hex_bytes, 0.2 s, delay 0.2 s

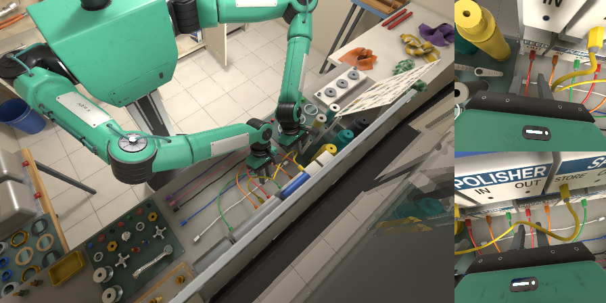R 141 738 259, 21 86 -47, -79 -13 -60, 24. L 286 783 384, 32 86 -39, -77 0 -64, 31. Base. Camera 923, 0 89 45, 100 0 0

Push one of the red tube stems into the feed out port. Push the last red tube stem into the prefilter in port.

7D091866675D7EB942C8C7347E079A867800742B64800800800
